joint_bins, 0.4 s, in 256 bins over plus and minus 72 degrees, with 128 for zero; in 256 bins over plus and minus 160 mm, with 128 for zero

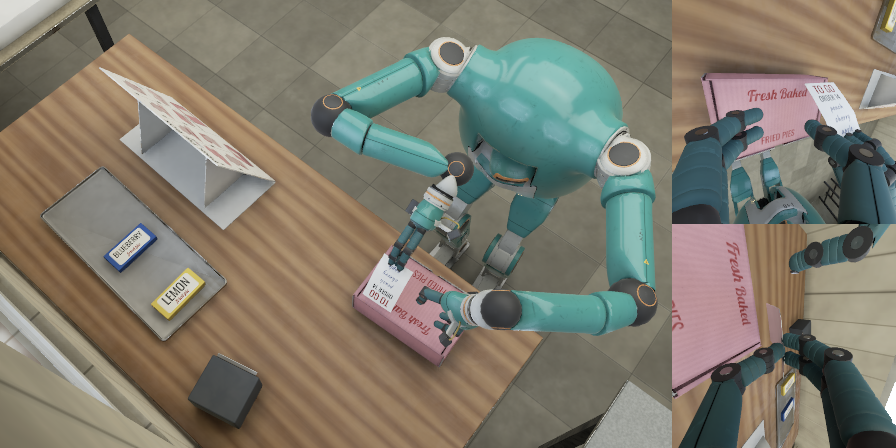R joints 117 50 -71 129 -139 102 -82, 542 -40 201, 85 1 -52, 52 1 85, 0, tips 0 -7 144, 12 6 146, -12 6 146. L joints 107 57 -52 82 -73 86 -38, 584 78 185, 1 -49 -87, 2 -87 49, 45, tips 0 32 145, 12 -31 146, -12 -31 147. Torso joints 378. Base. Camera 1057 200 1479, -35 -28 -89, -61 79 -1

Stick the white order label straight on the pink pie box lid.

149 110 109 117 138 124 148 0 128 128 128 128 128 128 128 128 128 129 128 126 128 129 127 128 92 128 128 128 128 128 128 128 128 128 128 128 128 128
